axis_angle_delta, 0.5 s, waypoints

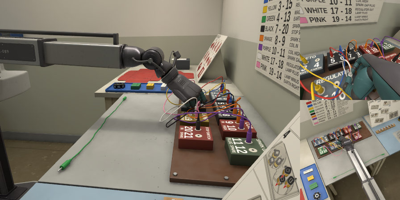R 936 43 50, 26 51 -82, 79 -60 -12, 0, tips 20 36 104, 20 56 102, 7 33 70, -8 29 64, -17 31 57. Base. Camera 931 -751 314, -20 93 -30, 98 20 -2

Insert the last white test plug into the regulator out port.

position: 0.0 0.1 0.4; rotation: 0.12 0.95 0.28 0.3; thumb: -0.1 1.6 -1.0; index: 0.3 -1.4 -0.8; middle: 0.0 0.0 0.0; ring: -0.1 0.0 -0.2; little: 0.1 0.0 0.2
base: 0.0 0.0 0.0
